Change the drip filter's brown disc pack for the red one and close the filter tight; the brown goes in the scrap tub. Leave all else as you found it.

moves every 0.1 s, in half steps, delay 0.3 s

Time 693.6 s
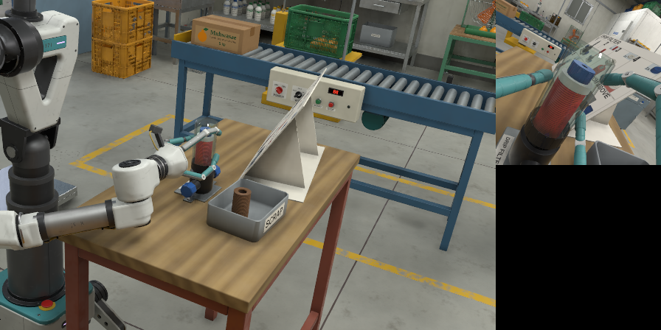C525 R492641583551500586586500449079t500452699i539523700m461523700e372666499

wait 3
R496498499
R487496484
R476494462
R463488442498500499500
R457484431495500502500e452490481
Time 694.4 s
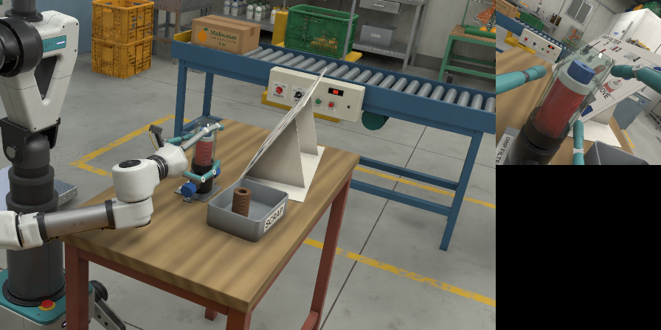C525 R491641583551500586586500449095t500446699i547527700m453527700e371666499

R459472436486500507500
R466458450474498516500
R477444467463498522500
R488436482457500526500
R494434493454500529500
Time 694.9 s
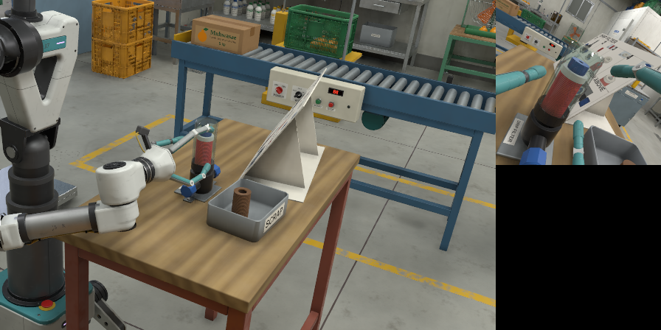C525 R484638571551505586586499449095t500446699i547527700m453527700e364660492

R496434499452500528500
R499436502451500530500
R501438509449500531500
R506442517449502531500
R511450526447502530500
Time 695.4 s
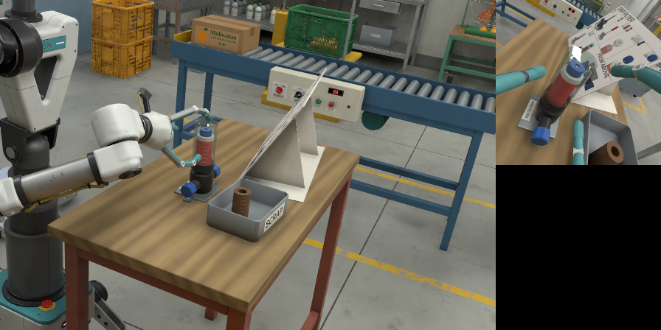C525 R482627567545544578587499450095t500446699i547527700m453527700e377634476

R516458536447502530500
R517464543447502530500
R521470549447500530500e629370560
R521476554447500530500e621370574
R523478556449500531500
